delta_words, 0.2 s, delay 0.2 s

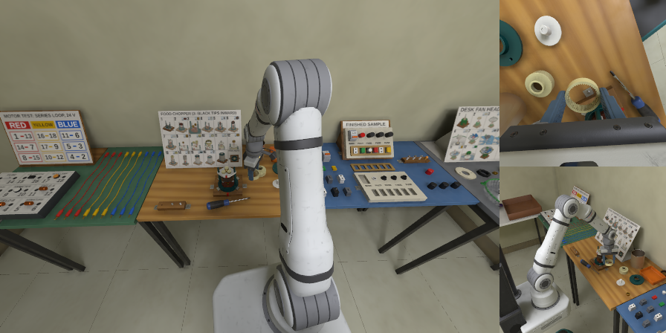R 18 606 561, 0 100 0, -38 0 -92, 54. Base. Camera 710, 0 71 71, 100 0 0

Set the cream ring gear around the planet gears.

R left 61 up 63 away 2 ccw 12 close 9 B500500500
